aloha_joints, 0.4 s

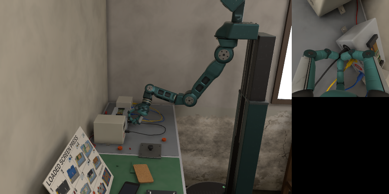R joints 13 24 79 37 -96 43, 614 -32 44, 60 1 -80, 40 -87 29, 8, tips 0 -14 136, 9 5 134, -11 6 135. Torso joints 668. Base. Camera 441 1624 791, 5 -94 -33, -100 -6 3
[0.223, 0.420, 1.385, 0.647, -1.684, 0.748, 0.05, 0.000, -0.014, 0.136, 0.009, 0.005, 0.134, -0.011, 0.006, 0.135, 0.668, 0.000, 0.000, 0.000]

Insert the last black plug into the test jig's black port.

[0.223, 0.418, 1.389, 0.647, -1.687, 0.751, 0.14, 0.000, -0.018, 0.136, 0.017, 0.010, 0.137, -0.017, 0.010, 0.136, 0.668, 0.000, 0.000, 0.000]
